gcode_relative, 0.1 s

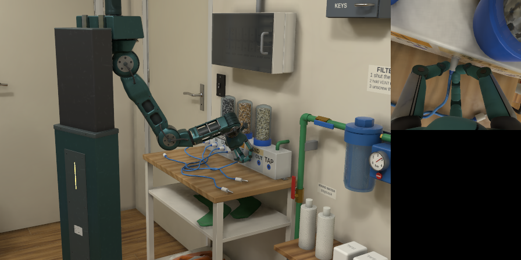R 542 -262 49, 46 -19 -87, -52 -85 -9, 6, tips 0 -21 152, 7 4 148, -5 3 147. Base. Camera -1213 -1376 662, 76 61 -23, 62 -78 0

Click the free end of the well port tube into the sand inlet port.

G91 G1 X-2.3 Y0.8 Z0.0 A0.0 B0.0 C0.0 S26.5
M100 (thumb) 0.0 -3.6 1.5
M100 (index) 4.4 2.2 1.6
M100 (middle) -6.0 3.3 2.1
